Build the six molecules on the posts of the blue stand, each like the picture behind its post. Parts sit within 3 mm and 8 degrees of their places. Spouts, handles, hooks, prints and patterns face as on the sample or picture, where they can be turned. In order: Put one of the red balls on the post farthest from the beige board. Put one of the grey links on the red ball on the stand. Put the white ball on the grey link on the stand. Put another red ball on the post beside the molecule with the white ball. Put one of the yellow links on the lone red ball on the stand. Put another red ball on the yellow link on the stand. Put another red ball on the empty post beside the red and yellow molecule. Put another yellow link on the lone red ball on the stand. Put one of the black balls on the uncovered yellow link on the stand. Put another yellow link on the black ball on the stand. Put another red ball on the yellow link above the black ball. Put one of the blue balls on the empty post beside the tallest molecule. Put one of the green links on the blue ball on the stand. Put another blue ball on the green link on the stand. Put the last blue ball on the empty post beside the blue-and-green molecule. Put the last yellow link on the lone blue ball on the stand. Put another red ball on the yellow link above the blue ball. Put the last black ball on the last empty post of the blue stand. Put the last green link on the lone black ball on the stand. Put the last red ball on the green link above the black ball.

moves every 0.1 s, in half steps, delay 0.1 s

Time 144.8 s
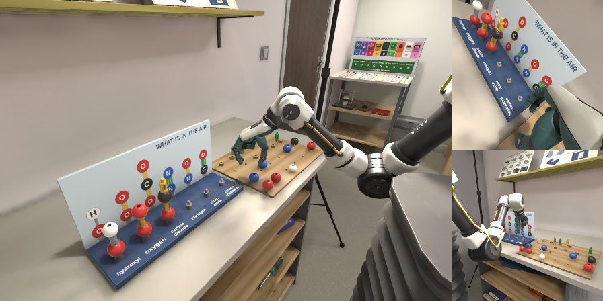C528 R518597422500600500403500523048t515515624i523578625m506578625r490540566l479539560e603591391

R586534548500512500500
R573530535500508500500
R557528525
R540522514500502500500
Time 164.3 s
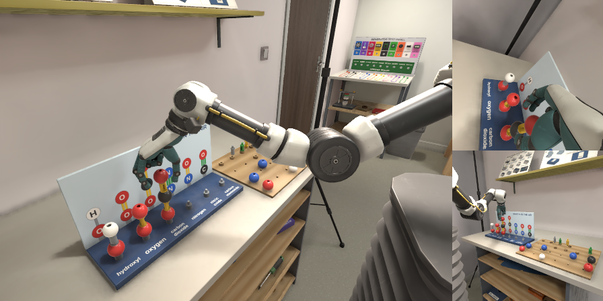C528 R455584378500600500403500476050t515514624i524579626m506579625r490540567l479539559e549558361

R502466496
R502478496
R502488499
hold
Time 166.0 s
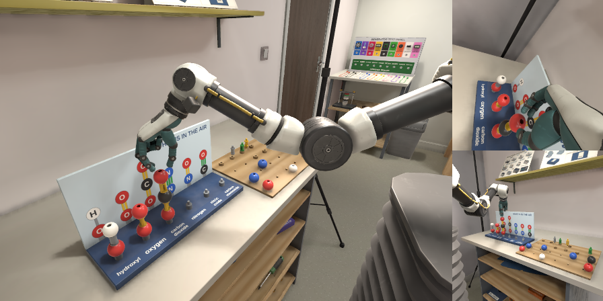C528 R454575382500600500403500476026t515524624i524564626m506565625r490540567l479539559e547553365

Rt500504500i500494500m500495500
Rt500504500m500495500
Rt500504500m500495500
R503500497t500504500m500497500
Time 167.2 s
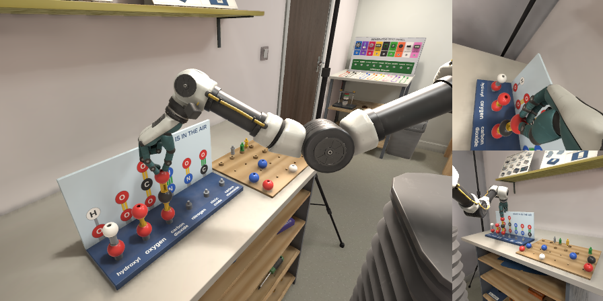C528 R454578382498600500403498476004t515535624i523556625m506552623r490540566l479539559e548555365

R506534498r500500497
R504528499l500501498
R503520497r500501498
R502512496
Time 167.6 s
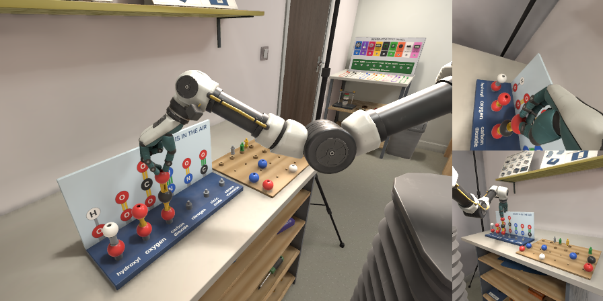C528 R454578382497600500403498476003t515535624i524556625m506551622r490540562l479539556e548555365

R500504497
R502502496
R503502497
hold
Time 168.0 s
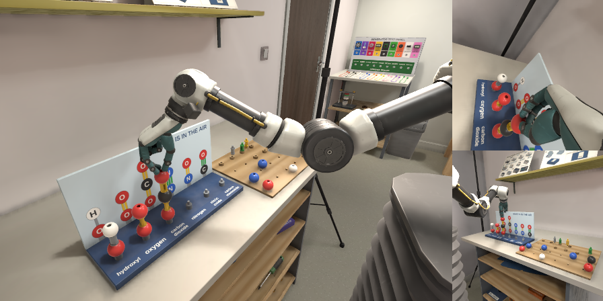C528 R454578382499600500403499476002t515537624i524555625m506551623r490541561l478540555e547555365

hold
R502498496t501501499i500499500m500503501
R502494496502500499500t500491501i501509501m500513502r500500502l500500501
R502488496t500481502i501515501m500521503r500499504l500500502
R502480496t500478502i501517501m500523502r500499505
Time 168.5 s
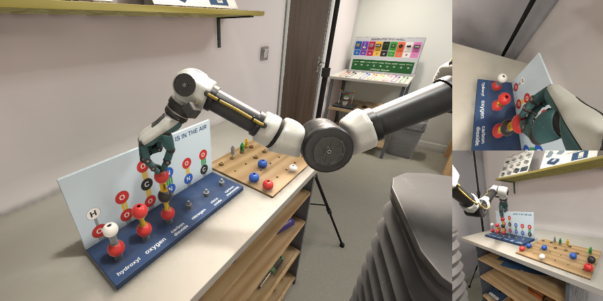C528 R454578382500600500403500476003t515537623i524555625m506554623r490541561l478540555e547554365

R503472497i500517500m500517501r500499503l500500502
R503468497m500508500
R503476497
Rl501499502
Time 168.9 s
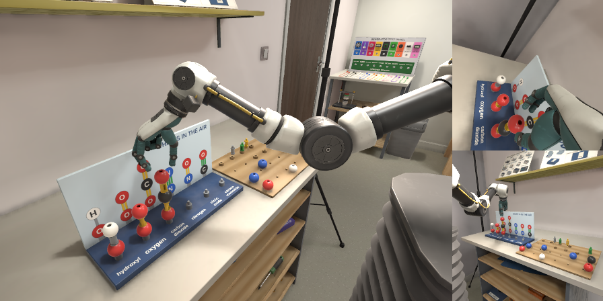C528 R454574382500600500403500476046t515516625i524576626m506578626r490540566l478540558e547553365

hold
R500498497l500499501
hold
hold
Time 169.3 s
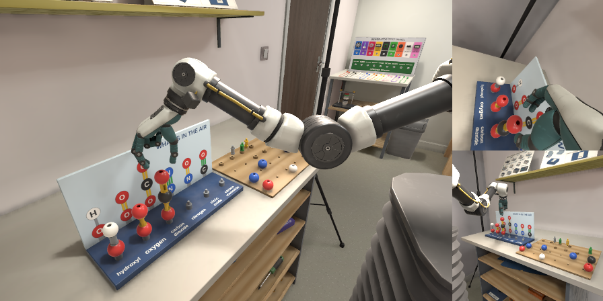C528 R454573382500600500403500476048t515515625i524578626m506578626r490540566l479539560e546552365

Rl501500500
hold
hold
hold
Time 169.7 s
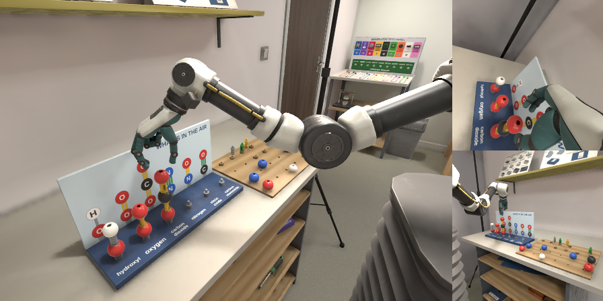C528 R454573382500600500403500476048t515515625i524578626m506578626r490540566l479539560e546552365

R512496505
R524496516
R542500532500504500500
R558506545500508500500
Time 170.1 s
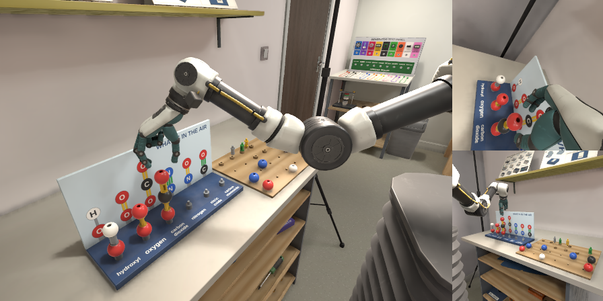C528 R456573384500600500403500476048t515515625i524578626m506578626r490540566l479539560e547554365

R575518560500514500500
R586526569500518500500
R590536574500522500500
R588542572500524500500
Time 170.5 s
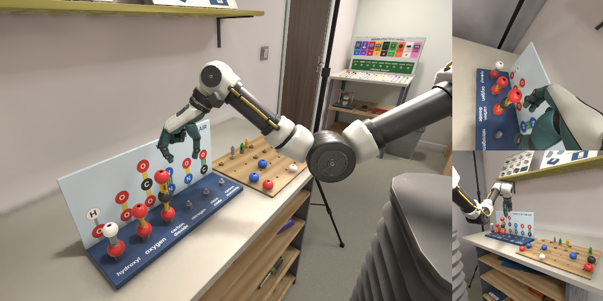C528 R469576395499600500401499484048t515515625i524578626m506578626r490540566l479539560e555565370

R590548571499526498500
R589550569500528497500
R587550568502528499500
R586552566500526500500
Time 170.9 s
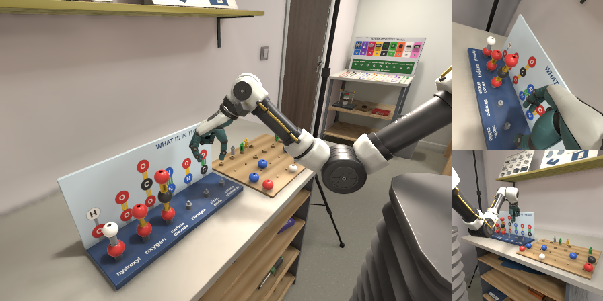C528 R487585409500600500400500501048t515515625i524578626m506578626r490540566l479539560e569578377

R589552567500526500500
R589552567500524500500
R586550563502520499500
R583548559502516499500
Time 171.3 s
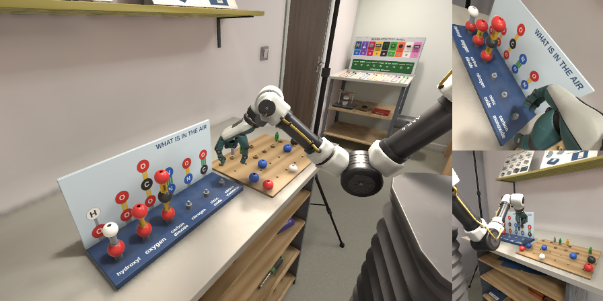C528 R503596423499600500402499519048t515515625i524578626m506578626r490540566l479539560e588587387

R569542549500512500500
R558536538500508500500
R540526524
R526520512
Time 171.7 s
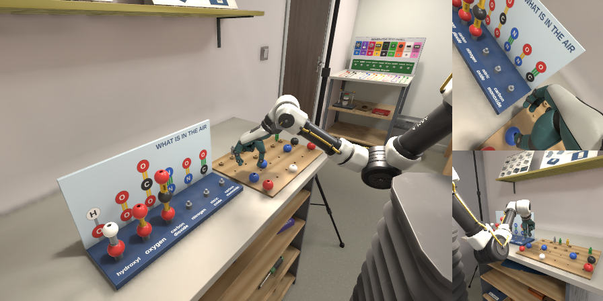C528 R517605433499600500404499527048t515515625i524578626m506578626r490540566l479539560e607589398

R513510503
hold
hold
hold
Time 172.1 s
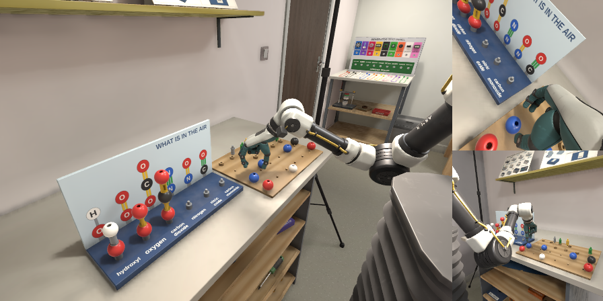C528 R521608435500600500404500528048t515515625i524578626m506578626r490540566l479539560e613589400

hold
hold
R499498498
hold
R499498498
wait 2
R502510499
R502526499
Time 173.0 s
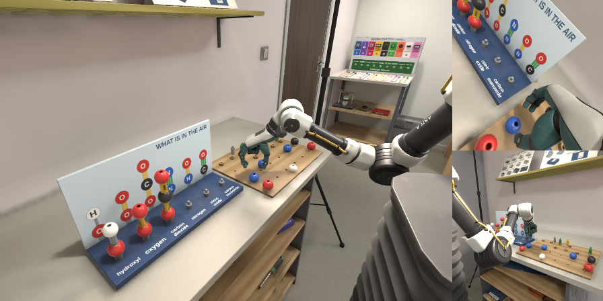C528 R521608435500600500404500528048t515515625i524578626m506578626r490540566l479539560e612589400

R502540499
R500544497
R500542497
R500536497500500500500
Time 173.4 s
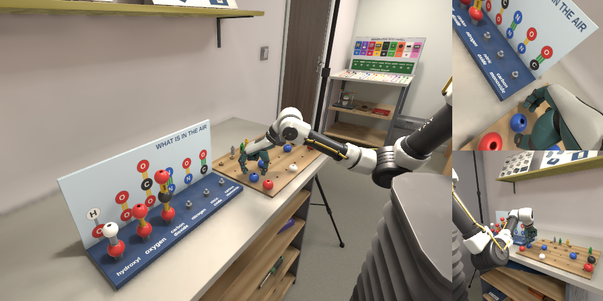C528 R521616435500600500404500528048t515515625i524578626m506578626r490540566l479539560e613590398

R500524497
R500512497
R500504497
hold
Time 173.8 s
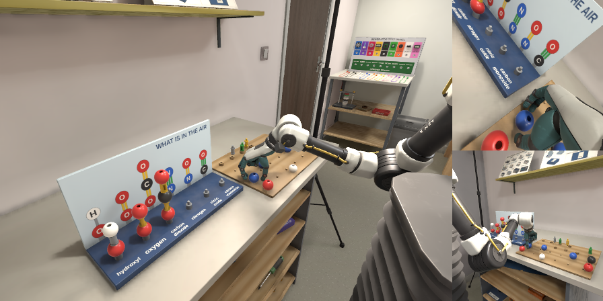C528 R521621435500600500404500528048t515515625i524578626m506578626r490540566l479539560e614591396

hold
hold
Rt500513500i500488500m500487500
hold
Rt500505500i500494500m500495500
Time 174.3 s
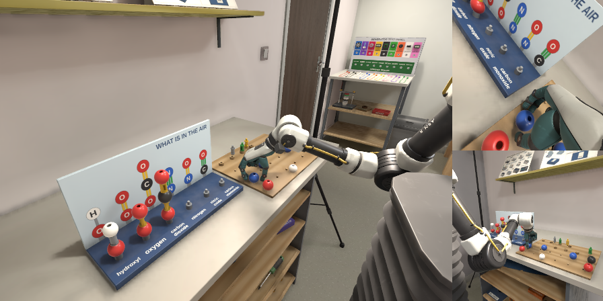C528 R521621435500600500404500528044t515517625i524576626m506576626r490540566l479539560e614591395

Rt501509498i499497499m500496498r500501499l500500499
Rt502522493i498492497m500491495r500500497l500500497
Rt503532489i498486496m500486494
R500492500i498485496m500486494r500500497
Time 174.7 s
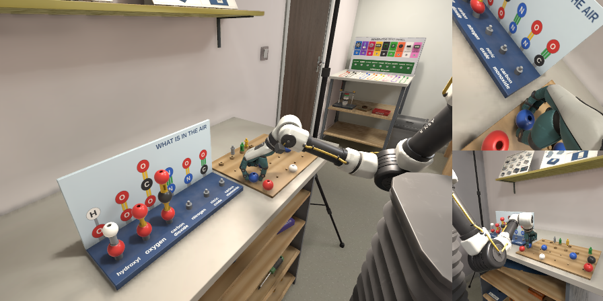C528 R521621435500600500404500528030t516525624i524570625m506570625r490540564l479539558e614591395

R502480499i498483495m499484494r500500497l501501498
R495468494l501501498
R487464487t502529489r500500497l501501498
R468466474500496500500i498484496r500500497l500500498
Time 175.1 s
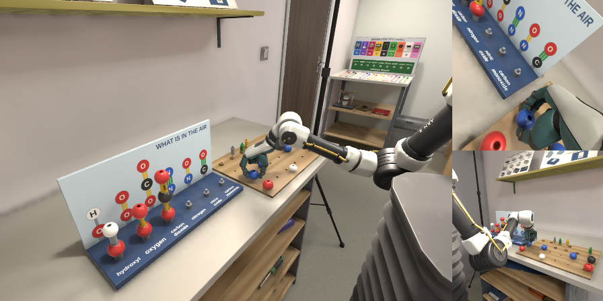C528 R520618435500600500404500528029t516525624i524569625m505569625r490540561l479540555e614591396

R447472458500490500500
R426476445500484500500r500501498l500500498
R412478435500478500500
R406478430500472500500
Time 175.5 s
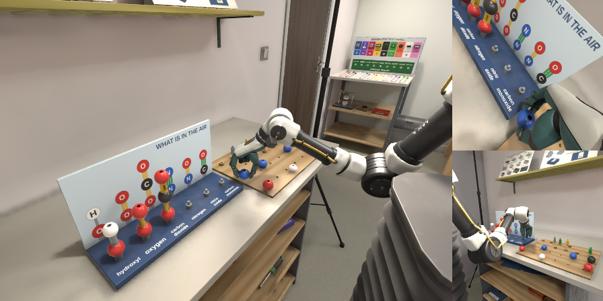C528 R509613427500600500402500521029t516526624i525569625m505569625r491540558l479540553e602591390

R403478427500468500500t501529490m501485495r499501499l500501499
R403476427500466500500
R404476429500466500500
R408478430500470500500t502528490r500501499l500501499
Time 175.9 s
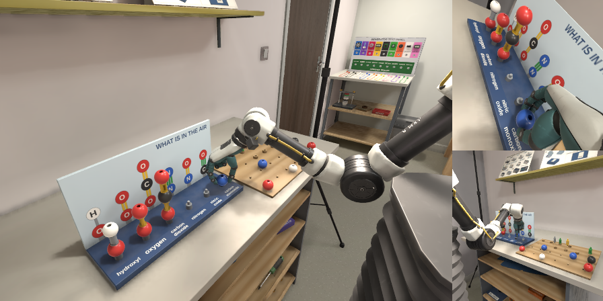C528 R490609413500600500400500499029t515526624i525569625m506569625r490541557l478541552e582587380

R411478433501474502500t502527491i497486496m499485495
R422482440501480502500
R432486450501486502500t502526491m500486495r500501499
R448494463500492500500t502526492m500486495
